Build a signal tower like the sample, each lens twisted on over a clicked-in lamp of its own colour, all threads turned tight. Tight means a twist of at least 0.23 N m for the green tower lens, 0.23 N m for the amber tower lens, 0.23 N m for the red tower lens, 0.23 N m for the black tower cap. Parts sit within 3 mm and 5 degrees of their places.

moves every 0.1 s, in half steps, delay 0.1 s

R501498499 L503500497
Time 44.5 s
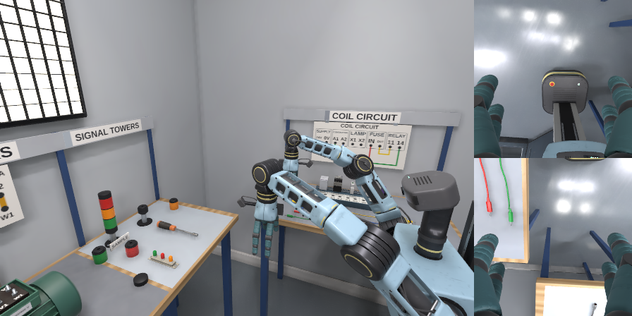C517 R558609501500600500467500406112t519434631i519566631m481566631r481434631e628585492 L521614412500600500533500594112t519566631i519434631m481434631r481566631e572588363

L503496497
R503492497e496494499 L503490497e497494503
R503482497e497484500 L501482499e497486503
R503472497e497472500 L501474499e497474503
R503462497e497464500 L501464499e497464503
R501454499e496456499 L503454497e499456501
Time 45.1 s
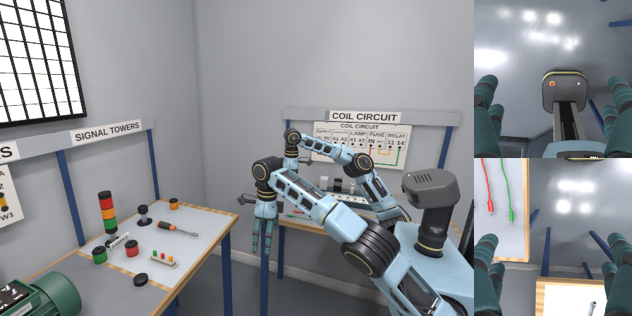C517 R558607501500600500467500406112t519434631i519566631m481566631r481434631e628583492 L521611412500600500533500594112t519566631i519434631m481434631r481566631e572585363

R501444499e494450497 L503444497e499452504
R501436499e491448495 L503436497e498452509
R503434497e491448495 L501434499e498452511
R501436499e493448496 L503438500e498452511
R501442499e494448497 L501444499e497450506
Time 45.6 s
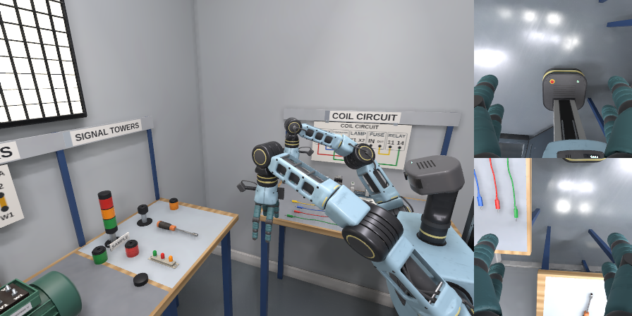C517 R558595500500600500467500406112t519434631i519566631m481566631r481434631e627572491 L521599412500600500533500594112t519566631i519434631m481434631r481566631e572575364

R501446499e496448499 L503446497e497448503
R503446497e497448500 L503446497e499448501
R503444497e496448499 L503444497e497448503
R504442498e496446499 L503444497e499450504
R504446498e496448499 L503446497e497450503
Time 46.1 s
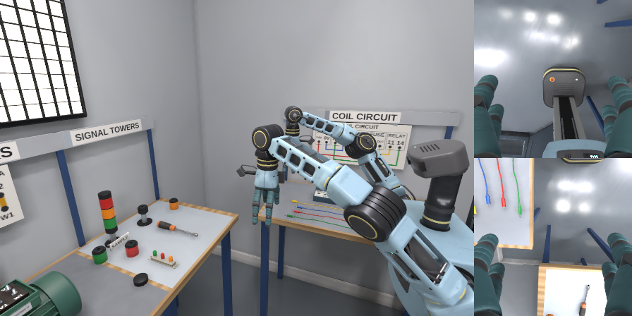C517 R558583500500600500467500406112t519434631i519566631m481566631r481434631e627560491 L521587412500600500533500594112t519566631i519434631m481434631r481566631e573563364

R501448499e497448500 L503448497e497450503
R501446499e496448499 L503446497e497450503
R501446499e496448499 L501448499e497448503
R503444497e496448499 L503446497e497450503
R503446497e496448499 L503446497e497450503
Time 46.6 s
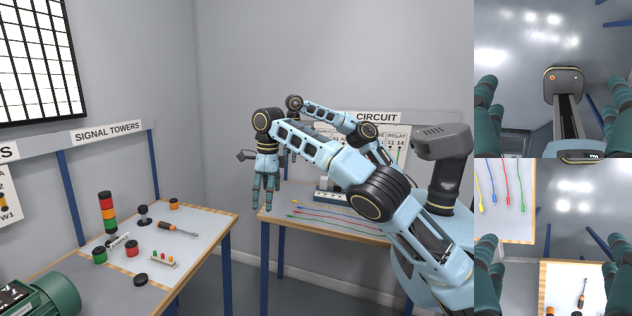C517 R558572501500600500467500406112t519434631i519566631m481566631r481434631e627549491 L521576412500600500533500594112t519566631i519434631m481434631r481566631e572552364

R503444497e496448499 L503444497e497450506
R503446497e497448500 L503446497e497448503
R503444497e496448499 L503446497e497448503
R503444497e496448499 L503446497e497450503
R503446497e496448499 L503448497e497450503
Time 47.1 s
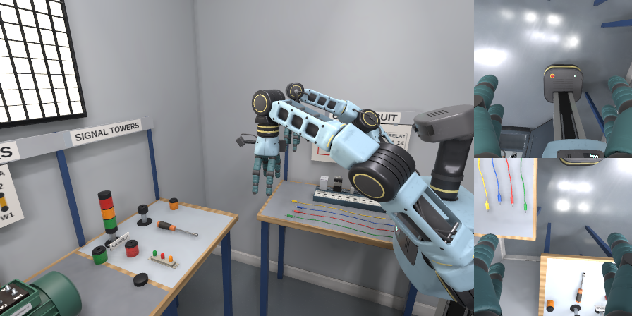C517 R558560501500600500467500406112t519434631i519566631m481566631r481434631e627537491 L521564412500600500533500594112t519566631i519434631m481434631r481566631e572541364

R503448497e496450499 L503448497e497450503
R501448499e496450499 L503448497e497450503
R501446499e496450499 L503444497e497450506
R501446499e497448500 L503446497e497450503
R503444497e496448499 L503446497e497450503
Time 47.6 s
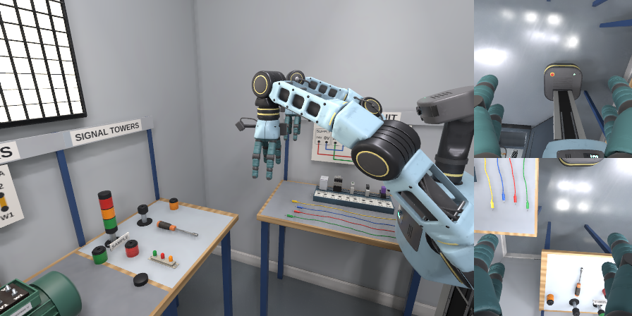C517 R558549501500600500467500406112t519434631i519566631m481566631r481434631e627526491 L521553412500600500533500594112t519566631i519434631m481434631r481566631e572529364

R504446498e497448500 L503448497e497450503
R503446497e496448499 L503446497e499450504
R503446497e496448499 L503446497e499450504
R503448497e497448500 L504448498e499448501
R503454497e500448503 L504456498e498448496
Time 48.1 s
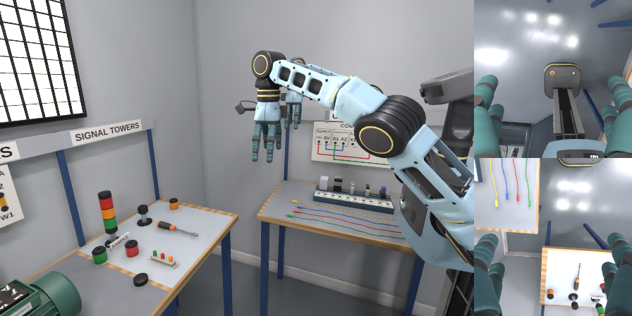C517 R558537501500600500467500406112t519434631i519566631m481566631r481434631e627515491 L521542412500600500533500594112t519566631i519434631m481434631r481566631e573518364

R503464497e502454504 L503464497e497452495
R503474497e499468504 L503474497e497468497
R503484497e496484502 L503484497e497484500
hold
hold
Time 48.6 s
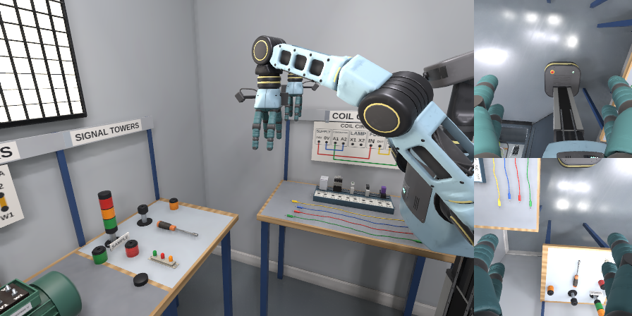C517 R558530500500600500467500406112t519434631i519566631m481566631r481434631e628506492 L521535412500600500533500594112t519566631i519434631m481434631r481566631e572508362

hold
hold
hold
B503500499
B507500498
B512500496
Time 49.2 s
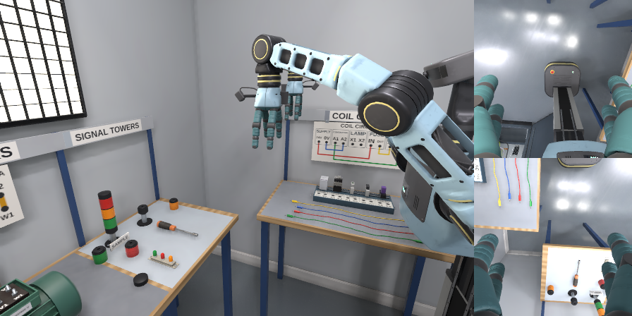C517 R558530501500600500467500406112t519434631i519566631m481566631r481434631e628506492 L521534412500600500533500594112t519566631i519434631m481434631r481566631e572508363

B517501495
B523501493
B527501492
B531501490
B535501489
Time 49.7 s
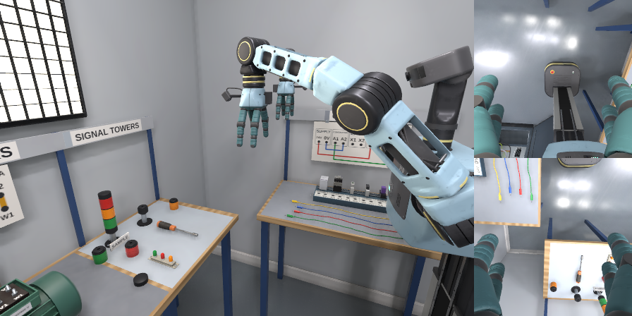C517 R549530506500600500464500407112t519434631i519566631m481566631r481434631e620506495 L510534419500600500536500593112t519566631i519434631m481434631r481566631e562508368

B539501488
B542501487
B546501485
B549501484
B551501484
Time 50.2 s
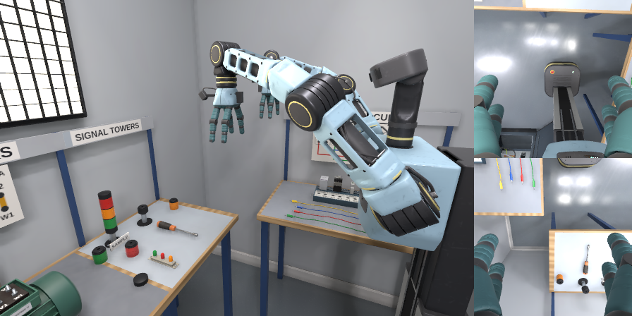C517 R534530518500600500460500408112t519434631i519566631m481566631r481434631e605506504 L491534433500600500540500592112t519566631i519434631m481434631r481566631e541508378

B553501484
B555501483
B557501482
B557501482
B558501482
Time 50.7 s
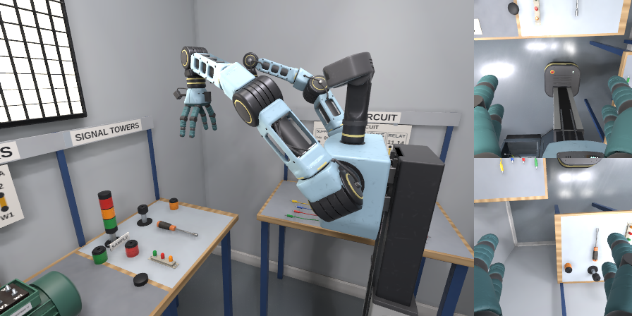C517 R515530535500600500454500411112t519434631i519566631m481566631r481434631e585506516 L466534452500600500546500589112t519566631i519434631m481434631r481566631e513508395

B558501482
B558501481
B557501482
B556502482
B554502483
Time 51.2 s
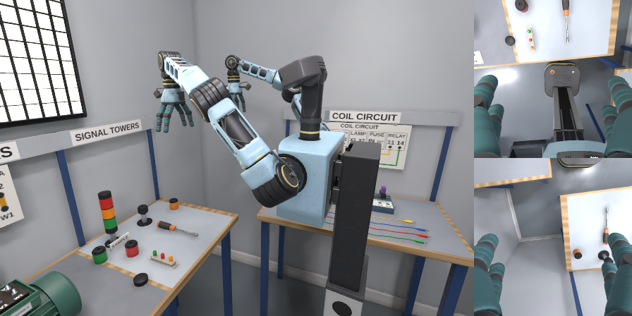C517 R495530554500600500448500414112t519434631i519566631m481566631r481434631e564506530 L441534475500600500552500586112t519566631i519434631m481434631r481566631e484508414

B552501484
B549501485
B547501485
B544501486
B540501487
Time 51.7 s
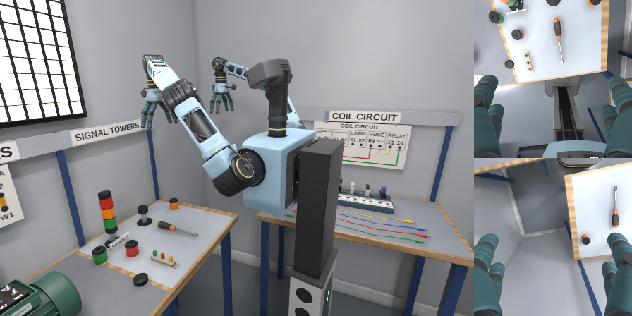C517 R480530572500600500443500418112t519434631i519566631m481566631r481434631e547506544 L421534496500600500557500582112t519566631i519434631m481434631r481566631e460508433

B536501489
B532501490
B528501491
B524501492
B519500494
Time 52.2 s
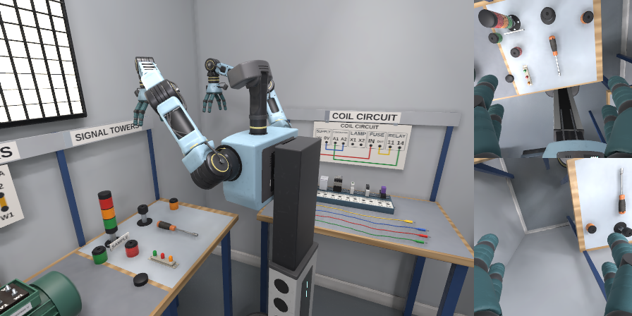C517 R470530584500600500440500420112t519434631i519566631m481566631r481434631e535505554 L408534510500600500560500580112t519566631i519434631m481434631r481566631e444508446

B514500496
B509500497
hold
hold
hold
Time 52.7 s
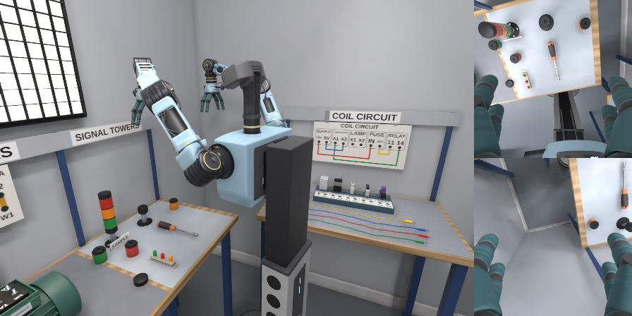C517 R467530588500600500439500421112t519434631i519566631m481566631r481434631e532505558 L405534515500600500561500579112t519566631i519434631m481434631r481566631e438508451

hold
hold
hold
hold
R503498497
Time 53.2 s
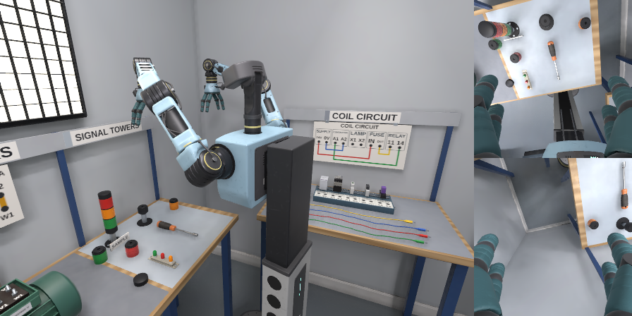C517 R467530588500600500439500421112t519434631i519566631m481566631r481434631e531506557 L405534515500600500561500579112t519566631i519434631m481434631r481566631e438508452

hold
hold
hold
hold
L494514500499488499500t500497500i500504500m500504500r500496500
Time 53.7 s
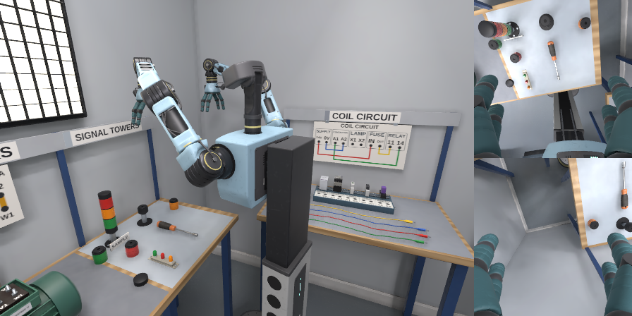C517 R467530587500600500439500421112t519434631i519566631m481566631r481434631e531506557 L405534514500600500561500579112t519566631i519434631m481434631r481566631e438508452

L487534502499472499500t500488500i500512500m500512500r500488500e479518503
L478570504498450496500t500488500i500512500m500512500r500488500e460528494
L469604507498432493500t500489500i500511500m500511500r500489500e447538487
L464626508498420493500t500489500i500511500m500511500r500489500e445542486
L464634508500414492500t500489500i500511500m500511500r500489500e444546490
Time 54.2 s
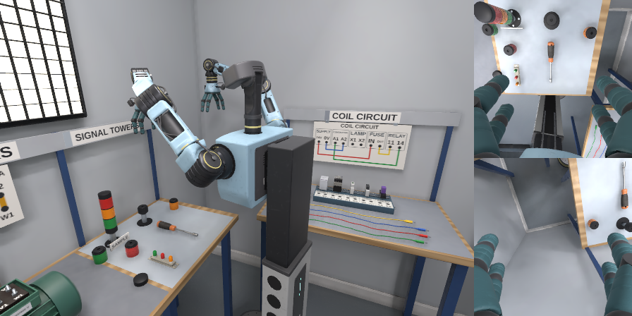C517 R467530588500600500439500421112t519434631i519566631m481566631r481434631e531506558 L401547516503600499534500594089t519552631i519447631m481447631r481553631e433512451

L464636508500412492500t500489500i500511500m500511500r500489500e447554490
L465636509501412490500t500489500i500511500m500511500r500489500e446562492
L466636508502414491500t500489500i500511500m500511500r500489500e447568490
L465636509504414493500t500496500i500510500m500510500r500490500e451568491
L465636509504414493500t500495500i500505500m500505500r500495500e460566494
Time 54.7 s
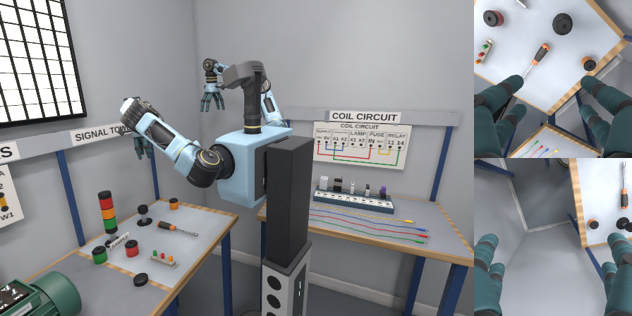C517 R467530588500600500439500421112t519434631i519566631m481566631r481434631e531506558 L393576519510599503472500596056t519535631i519463632m481463632r481537631e422523448

L465636509505412494500t500499500i500501500m500501500r500499500e463568494
L466636508505412494500t500489498i500513497m500513497r500487497
L466636508507412495500t500499499i500502499m500502499r500498499
L466636508505414497500e478570504
L468634509504414498500t500504501i500496501m500496501r500504501e484570509
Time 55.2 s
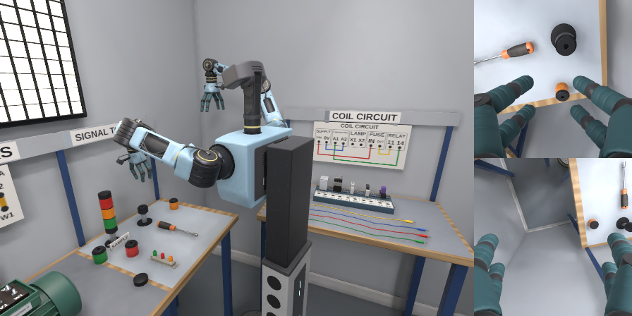C517 R467530587500600500439500421112t519434631i519566631m481566631r481434631e531506557 L385605521510599512420501560042t519529630i519471630m481471630r481529630e414537446

L471624509503422500500e488572513
L474608509501430501500e495564520
L482588505500448503500
L489570503500464503500
L496542502
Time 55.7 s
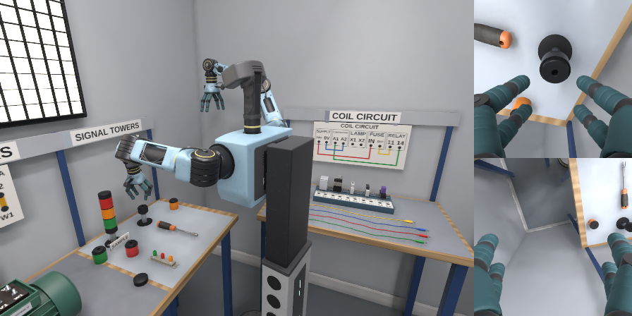C517 R467530587500600500439500421112t519434631i519566631m481566631r481434631e531505558 L379630523503599517401501513048t519532631i519468631m481468631r481532631e412550449

L499520499501492501500
hold
hold
hold
hold
hold
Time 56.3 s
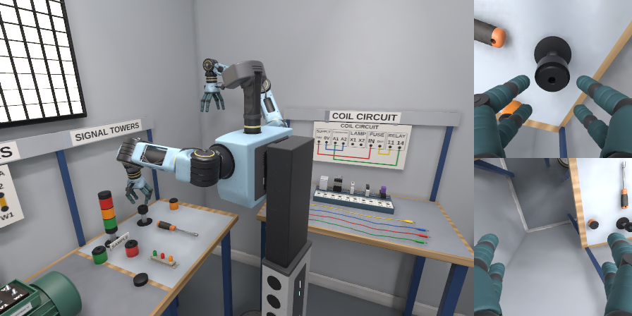C517 R467530587500600500439500421112t519434631i519566631m481566631r481434631e531505558 L378634523502599517400500507048t519532631i519468631m481468631r481532631e412553450

hold
L503496497
hold
hold
L503498497
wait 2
L503514497
L505532497
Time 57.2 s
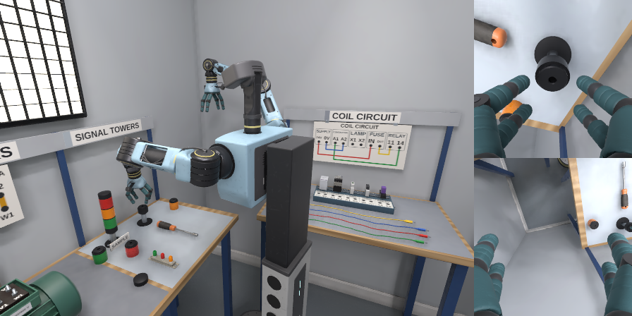C517 R467530587500600500439500421112t519434631i519566631m481566631r481434631e531505558 L378634523502599517400500507048t519532631i519468631m481468631r481532631e412553450

L505548497
L504554498
L503550497
L503544497t500495500i500505500m500505500r500495500
L503528497
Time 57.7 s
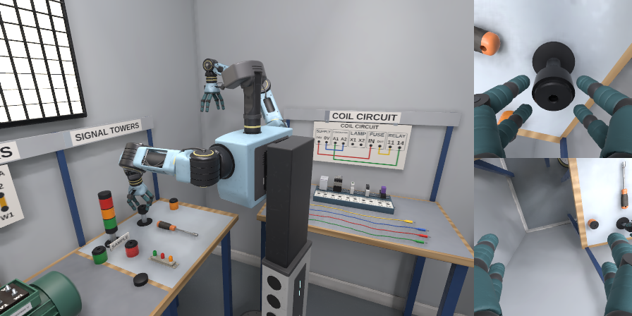C517 R467530587500600500439500421112t519434631i519566631m481566631r481434631e531505558 L379644523502599517400501507048t519532631i519468631m481468631r481532631e412558452

L503516497t500495500i500505500m500505500r500495500
Lt500495500i500505500m500505500r500495500
Lt500494500i500505500m500505500r500495500
L501500499t500497500i500505500m500505500r500499500
Li500501500m500501500r500499500
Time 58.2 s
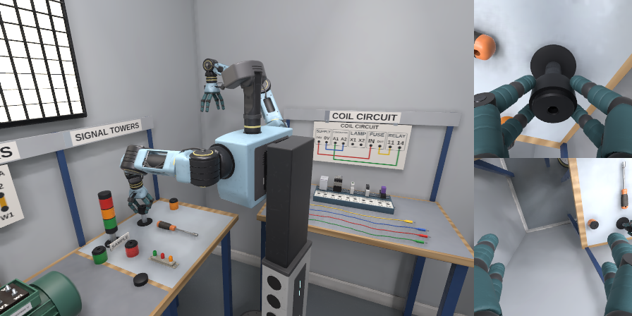C517 R467530587500600500439500421112t519434631i519566631m481566631r481434631e531505558 L379647523502599517400500507035t519525631i519474631m481474631r481526631e413561452

Lt500487496i500520494m500520494r500480494
L503500497t500475489i500537482m500537482r500462482
Lt500467483i500547470m500547470r500453470
L503500497r500454471
Li500545471
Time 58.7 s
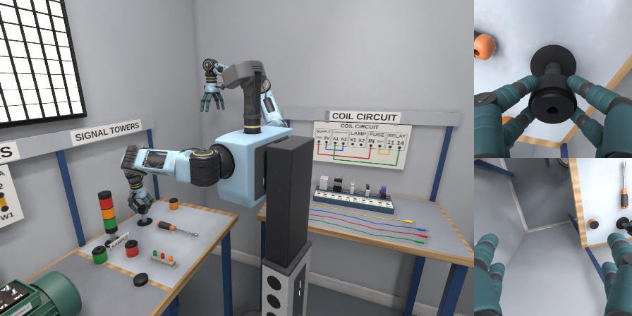C517 R467530588500600500439500421112t519434631i519566631m481566631r481434631e531505558 L379647523502599517400500507028t519522630i519477631m481477631r481523631e413561452

L504496496t499470485
L511476491501504501500e491492484
L519454482501508501500
L540432461501520501500
L563424438500532500500
L582426420500540500500
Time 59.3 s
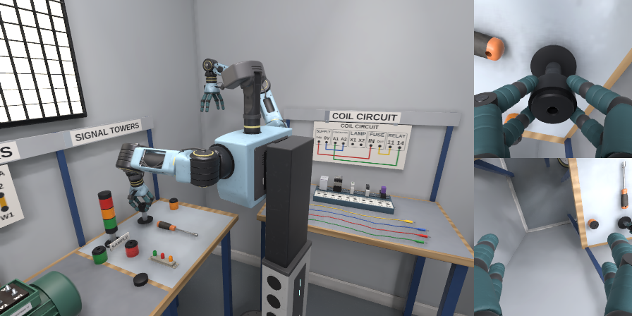C517 R467530588500600500439500421112t519434631i519566631m481566631r481434631e531505558 L382641521502598518401500512028t520521630i519477631m481477631r481523631e410556447

L590432414499544499500
L596450411499544499500e493464400
L598468408499544499500e496488400
L600494407499544499500e499502408
L600516407499544499500e501520415
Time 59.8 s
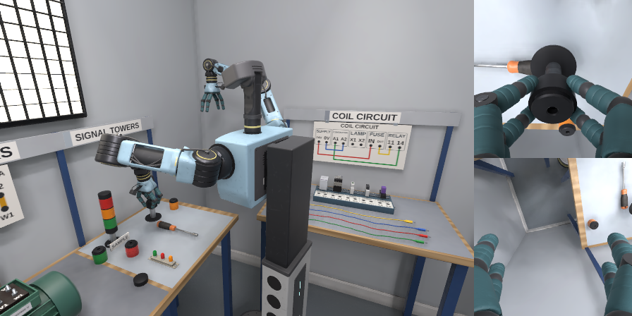C517 R467530587500600500439500421112t519434631i519566631m481566631r481434631e531506558 L400629504506598516409499541028t520521630i519477631m481477631r481523631e408545425

L597536410499544499500e503530425
L592550416500542497500e503546433
L578552428500538497500e504548450
L565548440499532499500e504538463
L548540455499524499500e503526479
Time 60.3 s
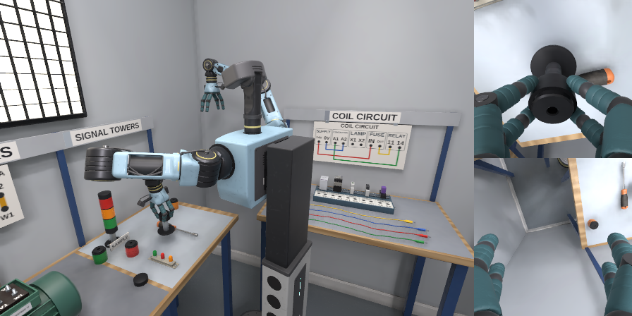C517 R467530587500600500439500421112t519434631i519566631m481566631r481434631e531506558 L419637486511598514425499566028t520521630i519477631m481477631r481523631e408551408

L538534467499518499500e502526486
Re493506499 L523536480e501532493
L514536491500506500500e499530499
L507526495
hold
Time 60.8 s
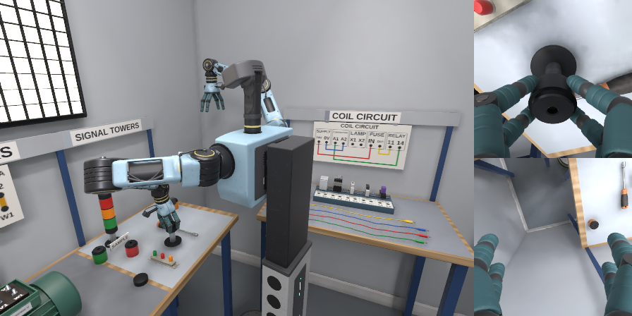C517 R467530587500600500439500421112t519434631i519566631m481566631r481434631e531505558 L426645479513598512434500575028t520521630i519477631m481477631r481523631e409558404

hold
L501500499t499471486i501545470m501546470r501456472
hold
hold
R506518484496508496500t500512500i500488500m500488500r500512500 L503500497t499484494i501526489m501526489r501474489
R511538467492518491500e515510519 L503498497t500499500i500499500m500499500r500499500
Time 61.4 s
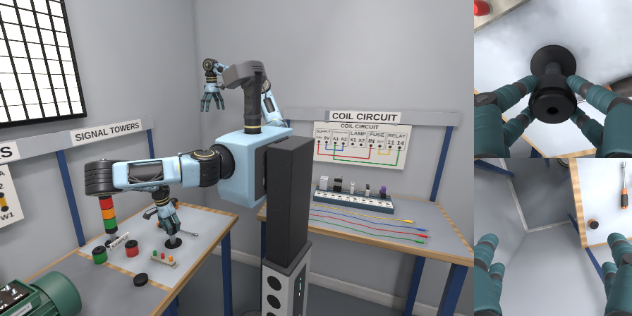C517 R467530587500600500439500421112t519434631i519565631m481565631r481435631e531506558 L427647479513598511435500576028t520522630i519477631m481477631r481523631e409559405

R515564444486528485500t500511500i500489500m500489500r500511500e523522534 L503496497t500502500i500498500m500498500r500502500
R517578427482538481500t500510499i500490499m500490499r500510499e527534545 L503492497t500504500i500496500m500496500r500504500
R518590414476542479500t500511500i500490500m500490500r500510500 L503472497t500506500i500494500m500495500r500505500
R519594407473546479500t500511500i500489500m500489500r500511500 L501448499500498500500t499506500i500494500m500495500r500505500
R517594403469548480500t500501500i500499500m500499500r500501500 L500434494500488500500i500496500r500505500
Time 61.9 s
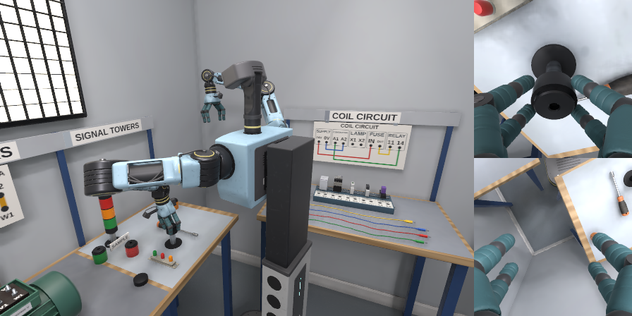C517 R470545574511599487422500437078t519454631i519548631m481548631r481452631e536510564 L427644479513598512434500576039t520528630i519472631m481472631r481529631e409558404

R514594400468550482500t500509500i500486500m500486500r500514500 L498432490500476500500t499497501i500505500m500505500r500496500
R509592400465550485500t500504500i500496500m500496500r500504500 L490442481500454500500t500491501i500505500m500505500r500493500
R504592399464550486500 L481456473500438500500t500494501m500505500r500490500
R500592398463552488500t500508499i500489499m500489499r500511499 L474474463497426500500t500495500i500505500m500505500r500495500
R496590397461552492500t500500499i500499500m500499500r500501500e515526522 L471488461493422502500t500497500i500505500m500505500r500496500
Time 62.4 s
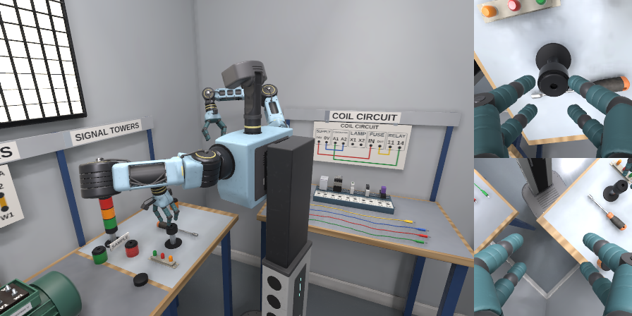C517 R472565553513591461405500468062t519461631i519540632m481540632r481460632e541514569 L424632475509598515416499554033t519523631i519474631m481474631r481524631e412555395

R490590397460554494500t500499500e510512509 L471502458490422502500i500505500e515502471
R486590399459554498500i500504500m500504500r500496500e504498498 L471514458489422503500t500492498i500510497m500511497r500489497e510502480
R478592402459556501500e497500500 L471524461487422502500t500499500i500501500m500501500r500499500
R471594404459556504500t500499500e491518513 L474530463489420501500t500501500
R468594407459556506500e489542530 L477536466487420499500m500497501
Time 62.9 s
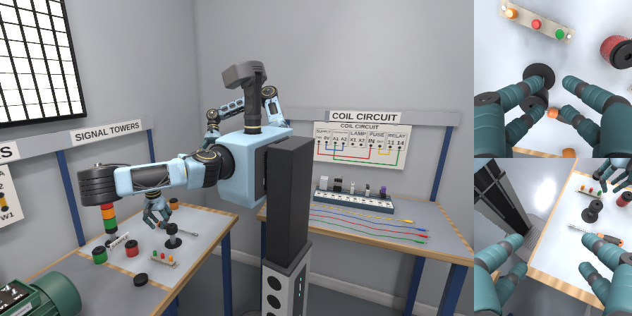C517 R468584530496576435400500506061t519461631i519538631m481538631r481462631e543516570 L418634467500599511400500500020t519518631i519482630m481482630r481517630e416556388

R467594411459558509500 L479538470489420498500
R464596414460560515500 L480540471487422496500
R460598419461560519500 L481542473490424496500
R458594427466558520500 L486540480493440496500
R460588437469554520500 L491536486494460497500
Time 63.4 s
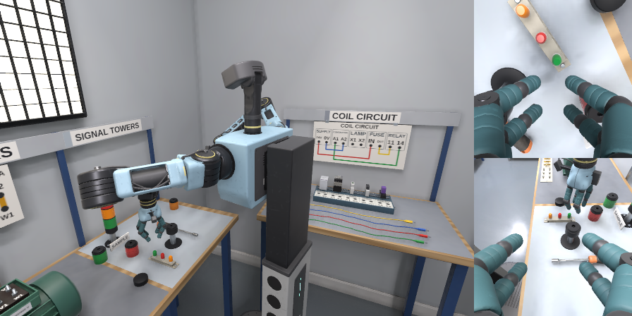C517 R459604511462552424411500545062t519461631i519539631m481539631r481461631e539530579 L413643460499600502416500445025t519520631i519479631m481480631r481520631e416558388

R463582445474550520500 L497528492496478499500
R468576455477544520500 L500516497
R471572463480542520500 L501508499500496500500
R473570468483540519500
R471572469484540521500
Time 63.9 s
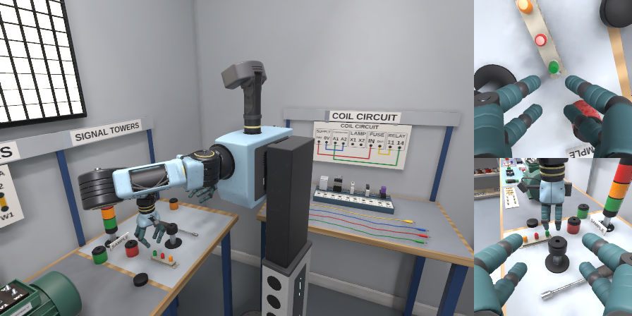C517 R450619500433531433430500571062t519461631i519539631m481539631r481461631e540571584 L412647459500600500425500434025t519520631i519479631m481480631r481520631e415560390

R469574469484540524500
R467578471484542524500
R474588466488536516500
R479600457493526510500 L503498500
R486592455
